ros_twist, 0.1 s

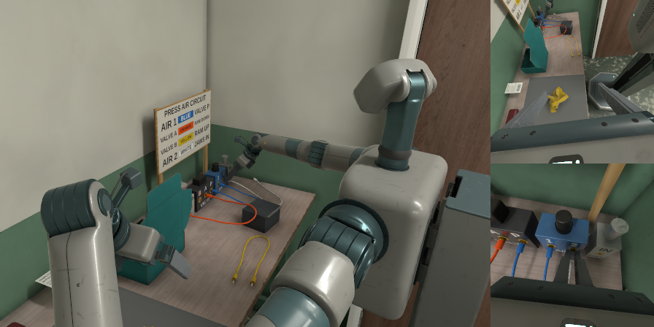R 856 -574 860, 57 11 -82, 19 -98 0, 12. L 368 386 1186, 16 -62 -77, -97 -26 0, 128. Base. Camera -87 813 1649, 48 -78 -39, -84 -54 5

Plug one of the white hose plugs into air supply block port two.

right_twist: {linear: {x: 0.000, y: 0.000, z: 0.000}, angular: {x: 0.00, y: 0.00, z: 0.00}}
right_gripper: {position: 0.000}
left_twist: {linear: {x: 0.000, y: 0.000, z: 0.000}, angular: {x: 0.00, y: 0.00, z: 0.00}}
left_gripper: {position: 0.128}
cmd_vel: {linear: {x: 0.000, y: 0.000}, angular: {z: 0.00}}
